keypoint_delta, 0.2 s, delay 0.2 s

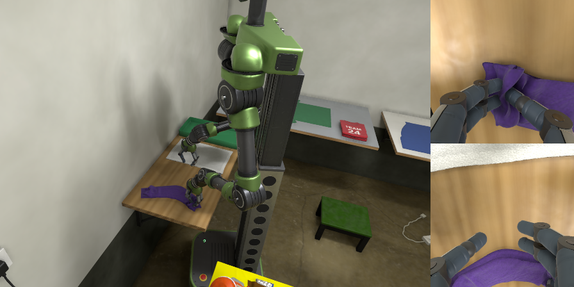R -87 1043 1284, 0 100 0, 94 0 -34, 38, tips 0 -28 146, 12 27 147, -12 27 146. L -39 1135 1052, 0 100 0, -87 0 49, 2, tips 0 11 146, 12 -7 147, -12 -7 147. Base. Camera 1959, 4 57 82, 100 -7 0

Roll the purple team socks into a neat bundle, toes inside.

R500500500t500500500i500500500m500501501 L468452532503500497496500504t500490496i500508497m500508497 B500500500
